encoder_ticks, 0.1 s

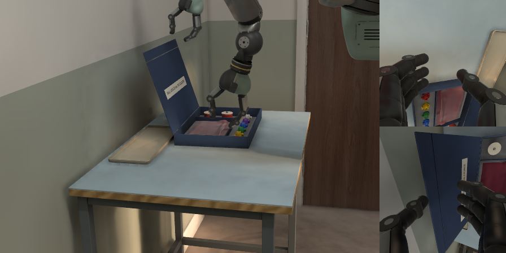R joints 116 29 -116 69 -65 13 -54, 746 -236 342, 39 6 -92, -91 -12 -40, 45, tips 0 -32 145, 23 30 146, 0 30 147, -23 30 146. L joints 107 25 -123 127 -66 -21 17, 458 134 138, 32 5 -94, 93 14 33, 44, tips 0 32 145, 23 -30 147, 0 -30 147, -23 -30 147. Torso joints 783. Base. Camera -16 1508 535, 37 -88 -28, -92 -38 -4
3368,2375,730,2838,1305,2196,1429,45,0,-32,145,23,30,146,0,30,147,-23,30,146,3264,2333,649,3498,1295,1808,2240,44,0,32,145,23,-30,147,0,-30,147,-23,-30,147,783,0,0,2048

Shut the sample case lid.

3331,2297,708,2684,1323,2243,1373,45,0,-32,145,23,30,146,0,30,146,-23,30,146,3264,2331,649,3496,1294,1810,2241,44,0,32,145,23,-30,146,0,-30,147,-23,-30,147,783,0,0,2048
